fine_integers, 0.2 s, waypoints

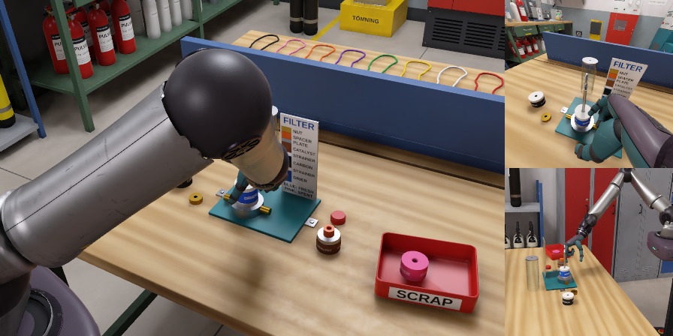R 559 73 109, -11 49 -87, 97 23 0, 39, tips 15 10 125, 15 84 126, 6 43 74, -10 41 65, -21 39 59. Base. Camera -23 -532 762, 58 57 -59, 68 -73 -5
55871,7307,10903,-16739,-21154,-4507,3857,1497,998,12454,1535,8386,12571,607,4324,7401,-1015,4066,6457,-2110,3878,5896,0,0,0

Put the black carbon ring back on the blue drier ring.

50490,10896,11680,-16867,-21085,-4516,3899,1545,927,12456,1535,8378,12573,608,4346,7436,-1015,4065,6628,-2137,3873,5979,-76,50,3
